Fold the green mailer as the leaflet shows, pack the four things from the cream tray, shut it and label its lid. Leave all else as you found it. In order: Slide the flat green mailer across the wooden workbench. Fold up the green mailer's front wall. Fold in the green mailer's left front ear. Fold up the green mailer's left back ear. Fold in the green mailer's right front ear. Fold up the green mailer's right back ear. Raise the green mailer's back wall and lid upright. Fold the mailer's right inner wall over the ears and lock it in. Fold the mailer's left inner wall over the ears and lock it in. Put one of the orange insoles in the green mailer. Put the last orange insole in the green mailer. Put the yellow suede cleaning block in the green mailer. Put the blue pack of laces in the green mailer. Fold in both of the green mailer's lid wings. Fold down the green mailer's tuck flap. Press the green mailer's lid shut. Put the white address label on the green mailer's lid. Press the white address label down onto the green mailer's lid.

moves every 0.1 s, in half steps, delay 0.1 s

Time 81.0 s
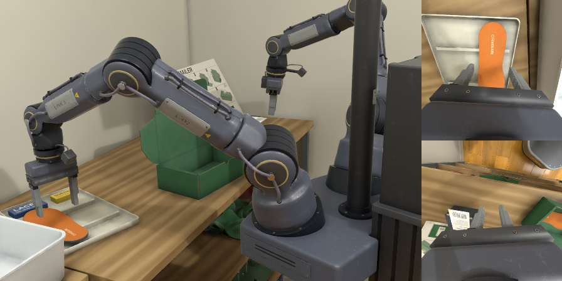C518 R545607671491599509478507403032e608521618 L398625528500600500426500433080e458534489

hold
L502498500
hold
L502498502
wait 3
L504524501
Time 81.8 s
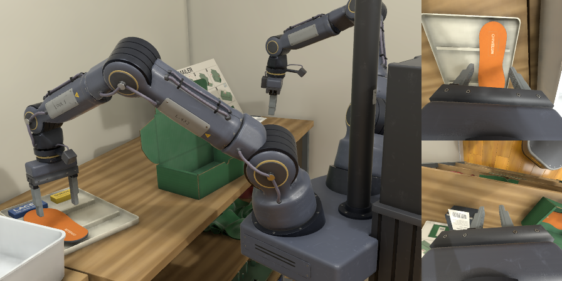C518 R545607671491599509478507403032e608521618 L398625529500600500426500433080e458534490

L504550503
L504550503
L502536500
L502528500
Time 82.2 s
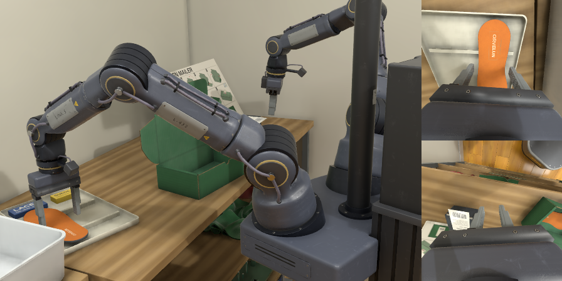C518 R545607671491599509478507403032e608521618 L398633529500600500426500433080e456538491

L502524498
L502514498
hold
hold
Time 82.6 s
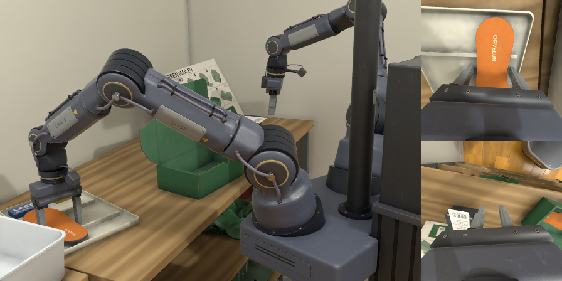C518 R545607671491599509478507403032e608521618 L398639529500600500426500433080e454540491

L502498500500500500479
hold
hold
hold
hold
